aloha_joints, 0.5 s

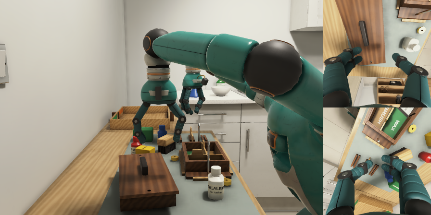R joints 133 84 -71 120 119 -99 34, 408 -207 995, 1 2 -100, 82 57 2, 19, tips 0 -19 145, 12 18 147, -12 18 147. L joints 139 70 -85 92 -67 98 -127, 532 195 1000, 1 0 -100, -100 0 -1, 70, tips 0 44 146, 12 -43 147, -12 -43 146. Torso joints 342. Base. Camera 512 904 1197, 2 -99 -17, -100 -1 -2
[2.426, 1.224, -1.482, 1.599, -1.170, 1.717, -2.219, 0.55, 0.000, 0.044, 0.146, 0.012, -0.043, 0.147, -0.012, -0.043, 0.146, 2.329, 1.472, -1.235, 2.097, 2.072, -1.735, 0.597, 0.15, 0.000, -0.019, 0.145, 0.012, 0.018, 0.147, -0.012, 0.018, 0.147, 0.342, 0.000, 0.000, 0.000]

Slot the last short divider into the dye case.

[2.424, 1.223, -1.483, 1.599, -1.171, 1.716, -2.220, 0.56, 0.000, 0.044, 0.145, 0.012, -0.043, 0.146, -0.012, -0.043, 0.146, 2.170, 1.825, -1.318, 2.138, 1.954, -1.675, 0.776, 0.16, 0.000, -0.018, 0.146, 0.012, 0.017, 0.147, -0.012, 0.018, 0.147, 0.343, 0.000, 0.000, 0.000]
